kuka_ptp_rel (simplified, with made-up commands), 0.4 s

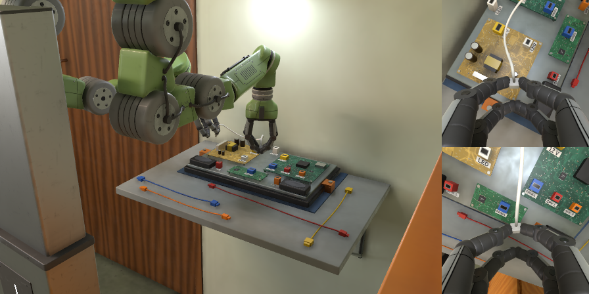R joints -3 -13 90 24 47 -131 109, 510 -181 140, -5 -2 -100, 51 -86 -1, 6, tips 18 -10 145, 18 13 146, -18 4 145, -18 -4 145. L joints -7 -10 68 46 56 -108 73, 566 43 125, 20 -39 -90, -88 -47 0, 6, tips 18 9 145, 18 -13 145, -18 -4 145, -18 4 145. Torso joints 827. Base. Camera -490 -776 618, 74 55 -38, 59 -80 0

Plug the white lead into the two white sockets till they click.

R: PTP_REL {A1 -1.46, A2 17.25, A3 -12.85, A4 -6.63, A5 -3.73, A6 8.33, A7 6.25}
R: GRIP(0.0)
L: PTP_REL {A1 -4.39, A2 -4.51, A3 2.41, A4 2.84, A5 -13.69, A6 8.77, A7 21.56}
L: GRIP(0.0)
